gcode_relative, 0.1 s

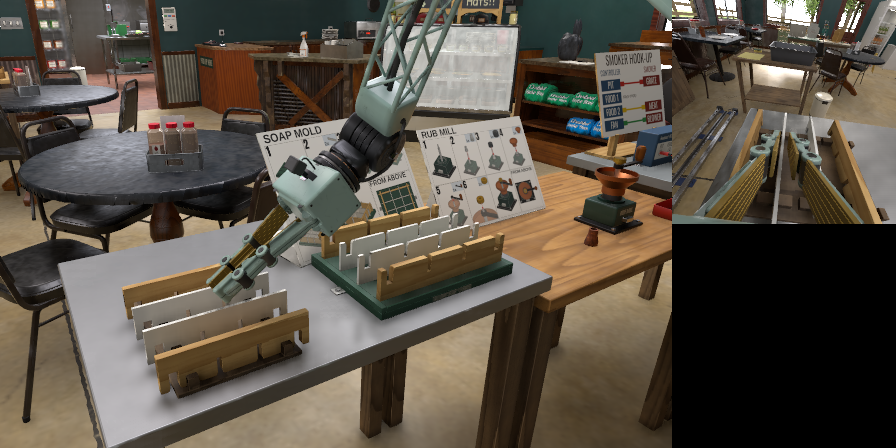R 813 253 111, 0 81 -58, 100 1 0, 16. Base. Camera 117 481 510, 79 -49 -38, -52 -85 1

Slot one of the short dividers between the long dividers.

G91 G1 X0.1 Y2.6 Z-7.4
